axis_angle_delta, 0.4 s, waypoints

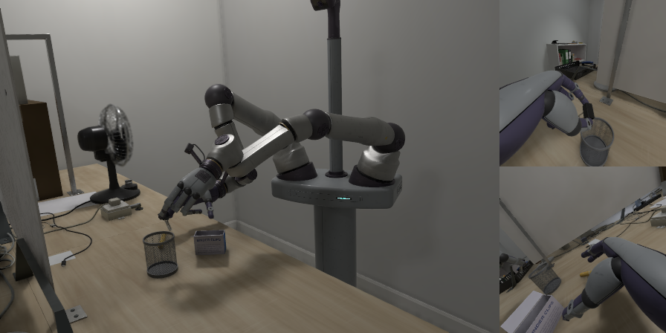R 573 -281 80, 85 36 -38, 44 -89 14, 106, tips 17 -12 135, 28 115 137, 6 116 138, -11 31 89. L 786 -188 164, 45 -49 -75, -87 -45 -22, 6, tips 15 -29 137, 24 -71 138, 5 -32 79, -11 -28 70. Camera 1562 501 522, -85 -48 -24, -48 88 -7

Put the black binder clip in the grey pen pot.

right position: 0.0 0.0 0.0; gripper: 10.5; thumb: 0.0 0.1 0.0; index: 0.0 0.0 0.0; middle: 0.0 0.0 0.0; ring: 0.0 0.0 0.0
left position: 0.5 -2.3 -0.7; rotation: -0.80 -0.34 0.49 9.0; gripper: 0.0; thumb: 0.3 -0.9 -0.2; index: -0.1 0.8 -0.2; middle: 0.0 0.0 0.0; ring: 0.0 0.0 0.0
